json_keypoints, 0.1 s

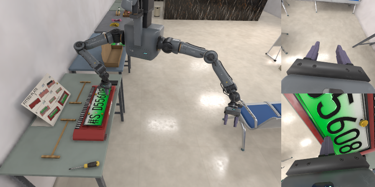R 347 -220 97, 0 0 -100, 9 -100 0, 0. L 354 845 178, 79 7 -61, 9 -100 0, 56. Base. Camera 1284 530 1100, -70 -30 -66, -40 92 1
{"right": {"points": [347.3, -219.7, 217.1, 345.9, -209.7, 97.1, 347.6, -229.7, 97.1]}, "left": {"points": [259.9, 836.2, 251.6, 357.7, 807.3, 177.9, 350.7, 882.7, 177.8]}, "base": [0.0, 0.0, 0.000]}

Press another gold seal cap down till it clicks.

{"right": {"points": [347.3, -219.9, 210.4, 345.9, -209.7, 90.5, 347.6, -229.7, 90.4]}, "left": {"points": [260.0, 836.1, 251.5, 357.8, 807.2, 177.9, 350.7, 882.6, 177.7]}}
